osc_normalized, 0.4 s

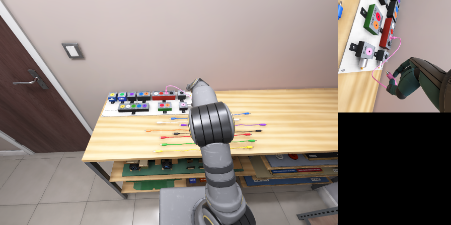R 641 -24 144, 40 -55 -73, 78 62 -3, 2, tips 15 28 91, 15 48 92, 5 38 53. Base. Camera 19 156 645, 68 -3 -73, -4 -100 0

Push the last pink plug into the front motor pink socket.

[0.043, 0.296, -0.085, -0.327, -0.381, 0.023, 1.00, 0.000, 0.000, 0.000, 0.000, 0.000, 0.000, 0.000, 0.000, 0.000, 0.000, 0.000, 0.000]
